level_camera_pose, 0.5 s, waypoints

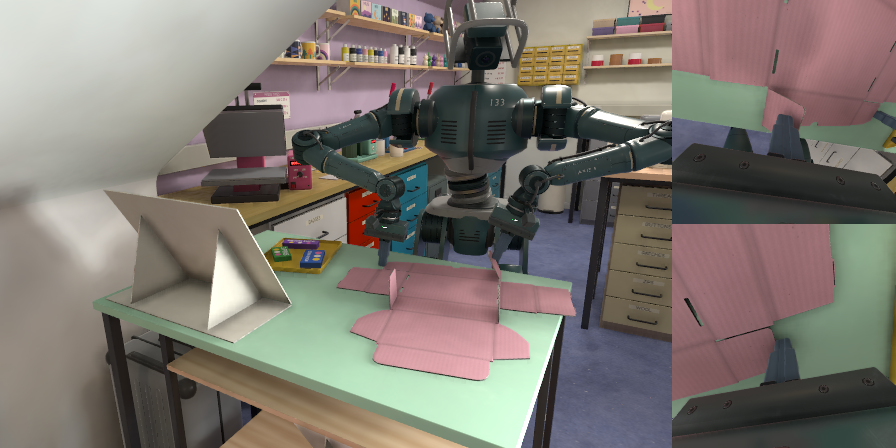R 118 471 1232, -10 99 3, -93 -10 35, 0. L 400 421 1131, -31 94 12, -89 -34 31, 0. Base. Camera 484, -1 28 96, 100 2 0
R530618558490599503407490535000 L600605533469594512411466531000 B500500500

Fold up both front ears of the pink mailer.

R531619557492600502407492535000 L593618535468594512411466531000
